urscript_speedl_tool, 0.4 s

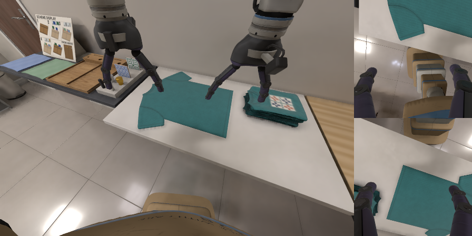R 165 215 264, 0 100 0, -100 0 8, 126, tips 0 -74 146, 0 74 147. L -121 192 283, 0 100 0, 100 0 -8, 126, tips 0 75 146, 0 -74 147. Base. Head 5 49. Camera 446, 0 76 65, 100 0 0

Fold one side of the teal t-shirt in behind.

speedl(in_tool([-0.007, 0.005, 0.002, 0.00, 0.01, 0.00]), a=5) # right
rq_move(0) # right
set_thumb([0.000, 0.000, 0.000]) # right
set_index([0.000, 0.000, 0.000]) # right
speedl(in_tool([0.007, -0.005, 0.003, 0.00, -0.01, 0.00]), a=5) # left
rq_move(0) # left
set_thumb([0.000, 0.000, 0.000]) # left
set_index([0.000, 0.000, 0.000]) # left
set_base([0.148, 0.093, -0.470])
set_head([0.00, 0.00])
